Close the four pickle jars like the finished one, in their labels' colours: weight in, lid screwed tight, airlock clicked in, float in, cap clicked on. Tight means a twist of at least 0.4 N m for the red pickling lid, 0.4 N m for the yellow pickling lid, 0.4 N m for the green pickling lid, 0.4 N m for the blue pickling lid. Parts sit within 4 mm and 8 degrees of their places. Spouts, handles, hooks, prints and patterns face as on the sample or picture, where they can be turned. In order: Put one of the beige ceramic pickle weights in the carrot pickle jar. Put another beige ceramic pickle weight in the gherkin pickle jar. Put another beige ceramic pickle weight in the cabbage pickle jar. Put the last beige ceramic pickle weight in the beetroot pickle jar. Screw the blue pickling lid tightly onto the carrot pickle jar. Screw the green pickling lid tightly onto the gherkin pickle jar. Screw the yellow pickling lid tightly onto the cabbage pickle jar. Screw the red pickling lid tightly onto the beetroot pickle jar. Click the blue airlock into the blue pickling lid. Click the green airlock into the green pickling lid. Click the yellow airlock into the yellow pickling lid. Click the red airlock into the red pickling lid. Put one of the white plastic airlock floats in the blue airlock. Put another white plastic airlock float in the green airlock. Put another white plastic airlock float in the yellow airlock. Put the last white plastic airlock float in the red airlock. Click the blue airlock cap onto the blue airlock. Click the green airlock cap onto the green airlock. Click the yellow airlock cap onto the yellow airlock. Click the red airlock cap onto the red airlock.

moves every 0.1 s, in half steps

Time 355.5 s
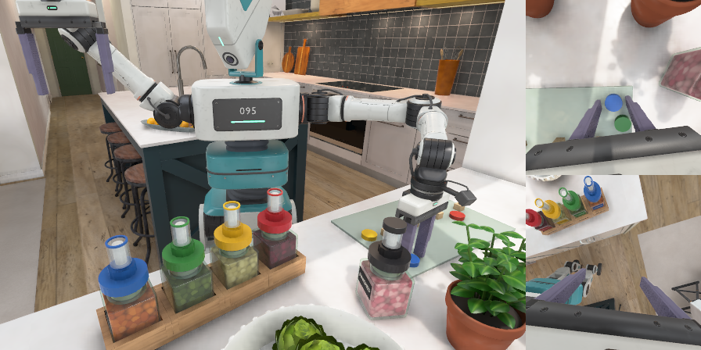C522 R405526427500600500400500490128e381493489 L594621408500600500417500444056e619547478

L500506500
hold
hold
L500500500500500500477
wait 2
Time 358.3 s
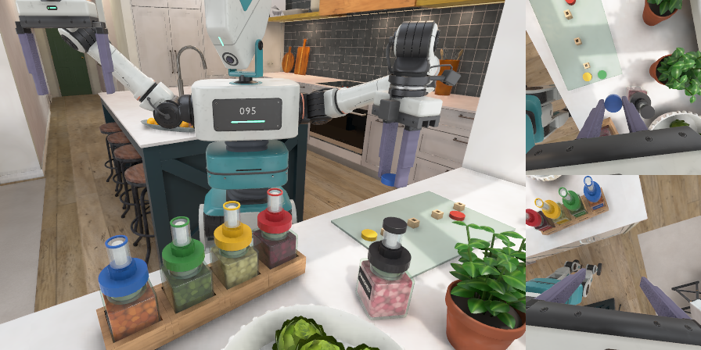C522 R405526427500600500400500490128e381493489 L572567403501600500531500405040e605522466

hold
hold
hold
B500500495
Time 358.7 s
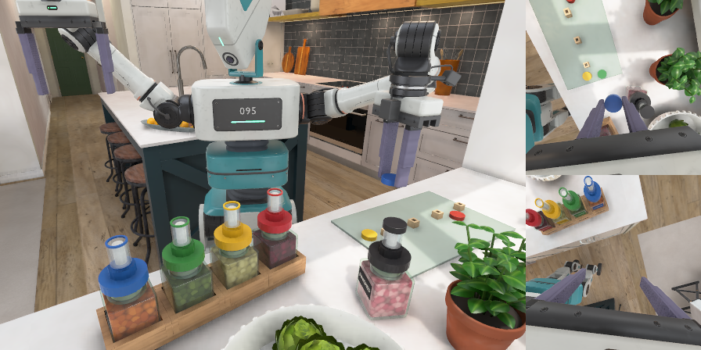C522 R405526427500600500400500490128e381493489 L572567403500600499532500405040e605523467

B500500485
B500500474
R496500501 L496500499 B500500464
B500500455
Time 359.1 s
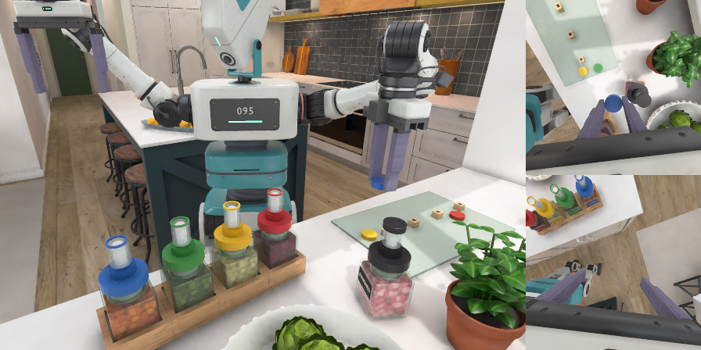C522 R398525434500600500400500497128e379493498 L563567397500600500524500403040e601523458

B500500447
B500500440
L499500498500502500500 B500500433
R499500502 L498500499 B500500428
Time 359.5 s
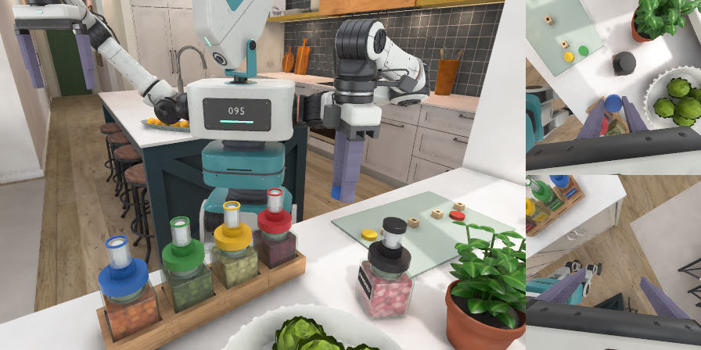C522 R384525452500600500401500516128e376493518 L539567386500600500506500400040e587523439

B500500425
B500500423
B500500423
B500500423
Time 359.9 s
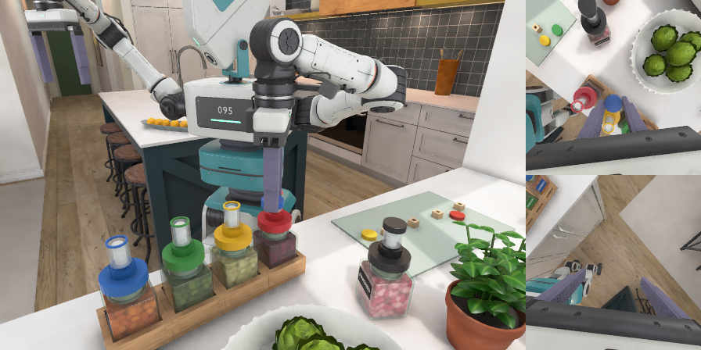C522 R370526480500600500408500539128e379493546 L505567378500600500482500402040e564523418

B500500425
B500500429
B500500435
B500500441
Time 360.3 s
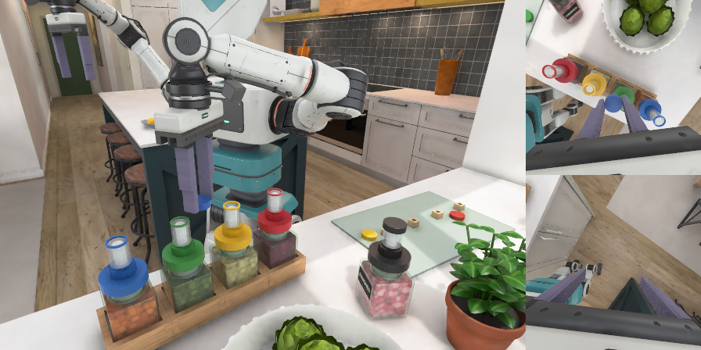C522 R364526504500600500417500556128e387494570 L476567378500600500463500407040e540523405

L502500499 B500500448
R501500498 B500500457
L502500499 B500500466
B500500476
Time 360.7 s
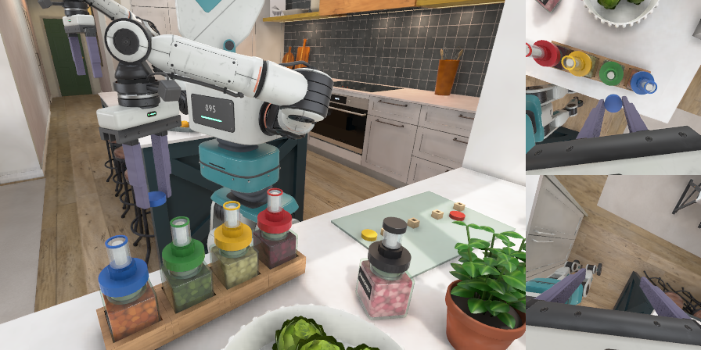C522 R363526525500600500427500569128e394493583 L454567382500600500448500414040e523523399

L502500499 B500500487
R499500498 L504500499500498500500
hold
hold
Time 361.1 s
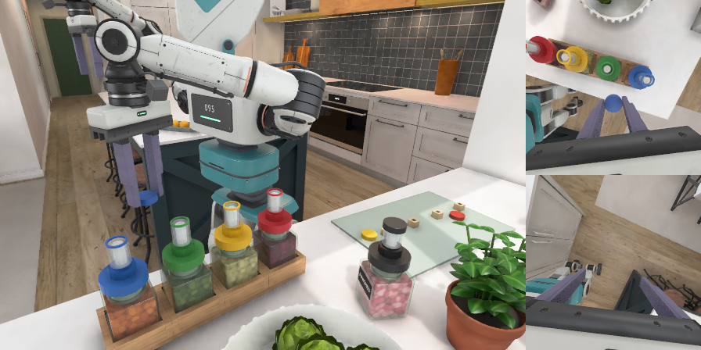C522 R363526527500600500429500570128e396493585 L451567383500600500447500415040e521523398

hold
hold
L505500474
L514500445
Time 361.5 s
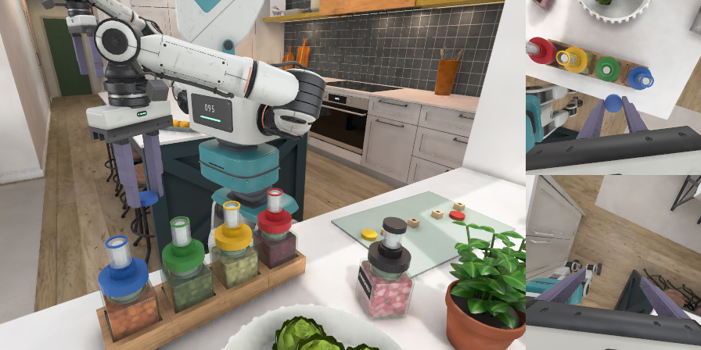C522 R363526527500600500429500570128e396493585 L451567381500600500447500415040e521523398

L519502423
L522502411
L522500411
L521498416
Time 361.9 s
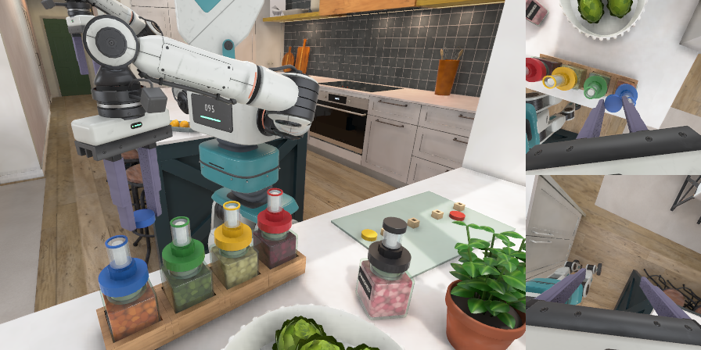C522 R363526527500600500429500570128e396493585 L456567363500600501447501415040e518524398

L517500431
L512500451
L505500474
hold
